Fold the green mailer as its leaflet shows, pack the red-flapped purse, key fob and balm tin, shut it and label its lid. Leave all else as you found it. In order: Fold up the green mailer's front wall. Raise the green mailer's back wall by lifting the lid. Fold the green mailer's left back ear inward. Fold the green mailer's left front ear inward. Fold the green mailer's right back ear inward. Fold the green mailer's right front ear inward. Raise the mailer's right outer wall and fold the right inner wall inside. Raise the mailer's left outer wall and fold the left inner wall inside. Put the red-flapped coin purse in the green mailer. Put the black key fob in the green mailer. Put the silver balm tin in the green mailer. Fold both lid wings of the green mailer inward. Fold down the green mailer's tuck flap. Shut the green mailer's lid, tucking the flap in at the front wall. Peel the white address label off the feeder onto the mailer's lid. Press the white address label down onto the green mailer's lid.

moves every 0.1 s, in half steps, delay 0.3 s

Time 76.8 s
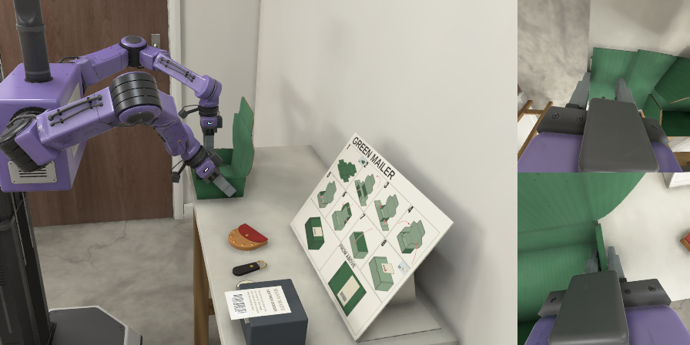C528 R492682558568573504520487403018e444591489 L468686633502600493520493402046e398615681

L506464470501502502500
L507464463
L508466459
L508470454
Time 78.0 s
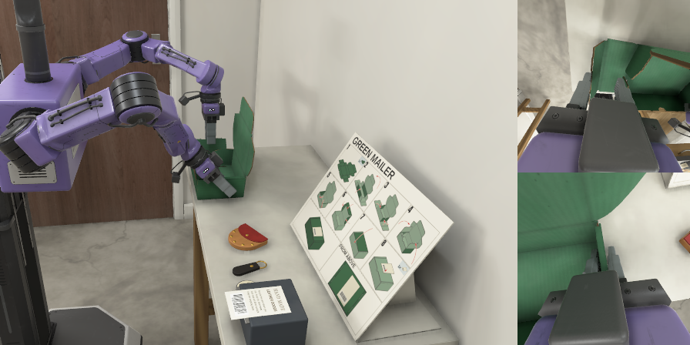C528 R492682557569573504520487403017e444591490 L470672625503599485519485403045e397612681

L499534520459500492500
L502526506470500494500
L503516501484500497500
hold
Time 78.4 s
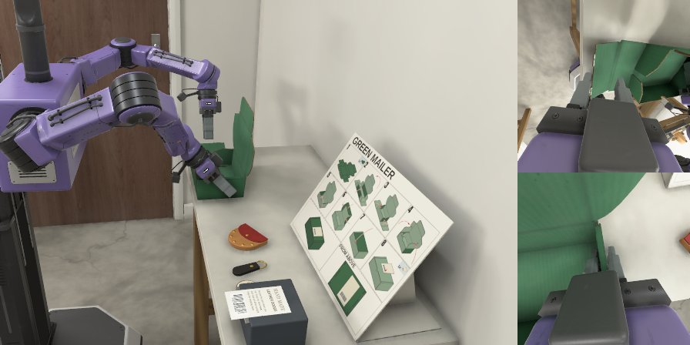C528 R492682557569573504520487403017e444591490 L468676634508591459517458411045e385620688

L504504500498500501500
hold
L503502501
hold
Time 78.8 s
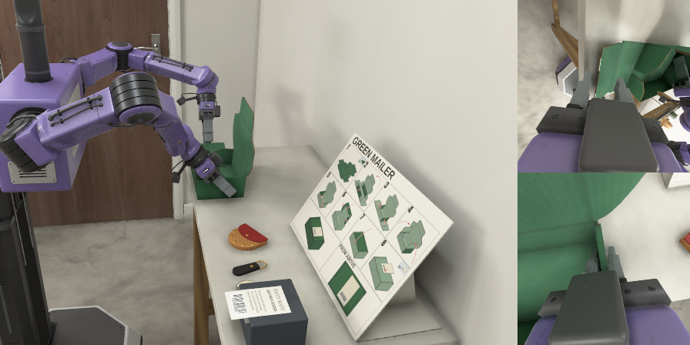C528 R492682557569573504520487403017e444591490 L468678635510586450516449416045e383621688

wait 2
L505502502
L505504502
L505504502
hold
